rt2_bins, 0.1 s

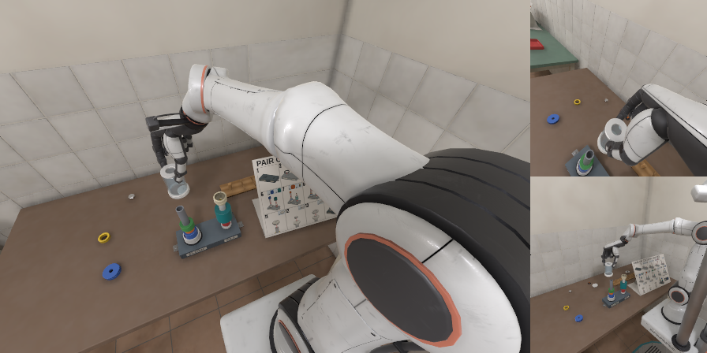R 524 195 315, -10 24 -97, 91 42 1, 30, tips 21 31 177, 22 101 178, 9 63 90, -14 59 81, -31 58 73. Base. Camera 15 125 737, 64 -28 -71, -40 -92 0

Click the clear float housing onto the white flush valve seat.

0 117 131 125 128 129 132 227 128 128 128 128 128 128 128 128 128 128 128 128 128 128 128 128 128 128
